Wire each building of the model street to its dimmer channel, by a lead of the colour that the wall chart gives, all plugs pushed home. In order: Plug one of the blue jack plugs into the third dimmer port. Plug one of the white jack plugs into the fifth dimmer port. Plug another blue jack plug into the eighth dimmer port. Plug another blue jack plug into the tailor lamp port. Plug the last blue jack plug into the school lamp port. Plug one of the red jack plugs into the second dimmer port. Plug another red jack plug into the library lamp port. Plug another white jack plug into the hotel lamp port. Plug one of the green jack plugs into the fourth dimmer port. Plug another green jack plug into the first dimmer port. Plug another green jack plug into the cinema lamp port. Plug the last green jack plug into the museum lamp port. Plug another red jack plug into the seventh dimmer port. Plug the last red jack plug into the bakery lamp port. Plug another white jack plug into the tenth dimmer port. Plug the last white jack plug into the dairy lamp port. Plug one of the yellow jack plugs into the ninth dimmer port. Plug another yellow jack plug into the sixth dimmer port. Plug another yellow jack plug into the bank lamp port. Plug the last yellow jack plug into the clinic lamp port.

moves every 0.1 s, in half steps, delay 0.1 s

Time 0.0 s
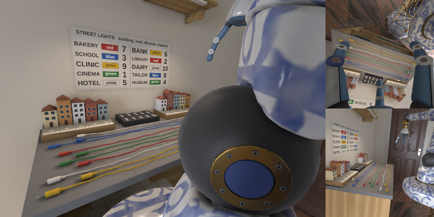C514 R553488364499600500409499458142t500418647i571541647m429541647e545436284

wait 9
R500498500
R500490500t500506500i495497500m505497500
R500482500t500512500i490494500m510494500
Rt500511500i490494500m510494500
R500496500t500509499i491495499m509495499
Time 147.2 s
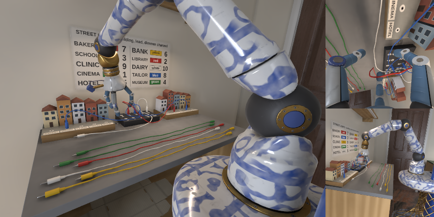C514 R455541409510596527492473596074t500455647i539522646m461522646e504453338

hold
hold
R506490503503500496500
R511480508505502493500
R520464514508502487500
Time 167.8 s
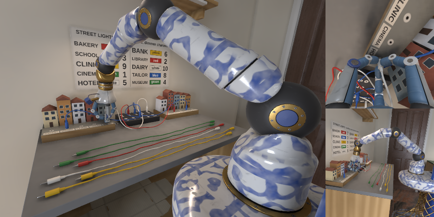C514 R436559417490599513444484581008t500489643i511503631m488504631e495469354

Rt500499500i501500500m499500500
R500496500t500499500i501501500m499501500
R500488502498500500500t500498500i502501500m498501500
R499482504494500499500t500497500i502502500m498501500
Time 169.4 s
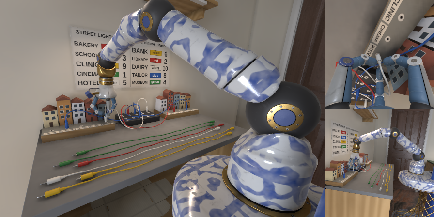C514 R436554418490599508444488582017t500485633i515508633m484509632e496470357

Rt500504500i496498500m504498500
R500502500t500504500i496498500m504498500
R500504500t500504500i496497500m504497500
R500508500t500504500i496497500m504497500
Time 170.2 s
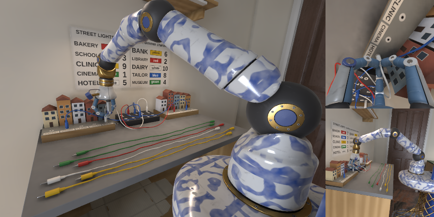C514 R436556418490599508444488582004t500491631i510506632m492505632e496470357

R500526500
hold
Rt500503500
Ri493496497m505497498
Rt500504499i492495496m505497497
R498516502
R498510502t500501500i496497497m502499498
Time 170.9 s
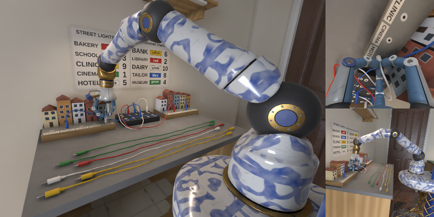C514 R436557417490599508444488582004t500491631i510506632m492504631e496471357

R498506502t500493502i503502500m494503501
R498502502t500488502i509505501m489506502
R500498500t500487502i510506501m489507502
R500492500t500488503i507504501
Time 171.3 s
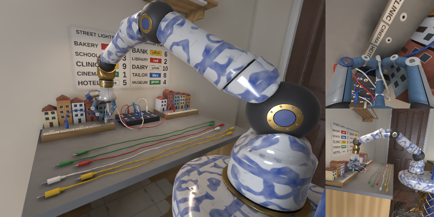C514 R436557418491599507444489582021t500481632i516509632m484509632e496471357

R500484500t500496500
R500474500t500500501m499501500
R500462500500502500500t500502500
R500436498498506500500t500501500
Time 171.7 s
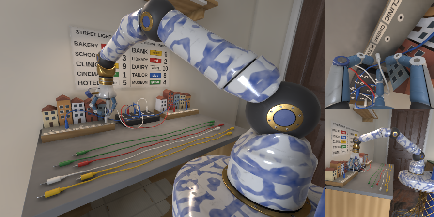C514 R435553418490599508444488582029t500477633i519511633m481511633e496470357

R502416490496514501500
R505426462491532504500
R506452436486550508500
R508478422482560507500e516454446
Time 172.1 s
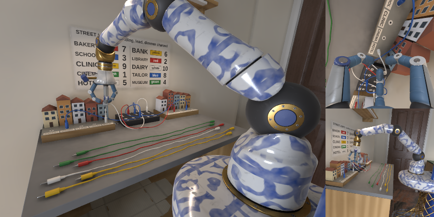C514 R436538412489599505459491591028t500478633i519511633m481511633e499464354

R509494418481562507500e516460446
R509500416481562507500
R509502416479562504500
R509508416477562502500
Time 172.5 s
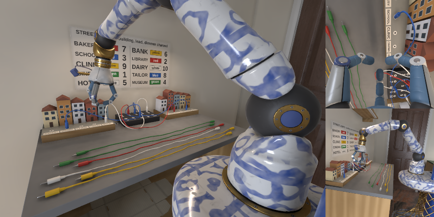C514 R438536394484599498504503600028t500478633i519511633m481511633e503455342

R507520418477562502500
R509536418477562502500
R508548420478560500500
R508560424478556498500
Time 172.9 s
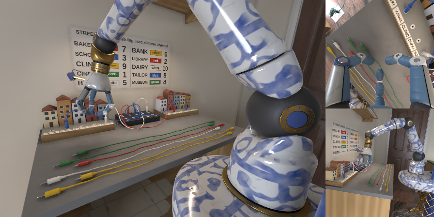C514 R439542377480597490548519586028t500478633i519511633m481511633e507449334

R507568430480552498500
R506562444484540499500
R506550458486530498500
R505532474490518498500
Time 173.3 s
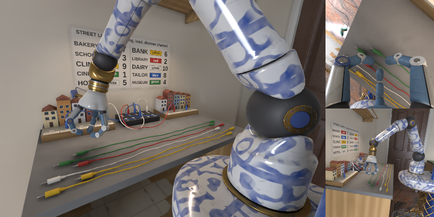C514 R440555363477596485574528561028t500478633i519511633m481511633e506449329

R502516488496510499500
hold
hold
hold
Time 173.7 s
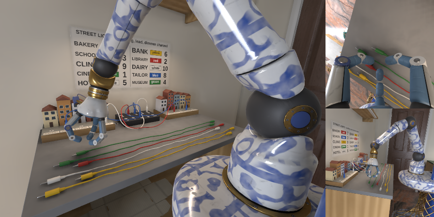C514 R441559360476596483579529555028t500478633i519511633m481511633e505450329

R500500500
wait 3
R496504499500498500500
R492512499500494500500
R486522498500488500500
R482530497500484502500e472524507
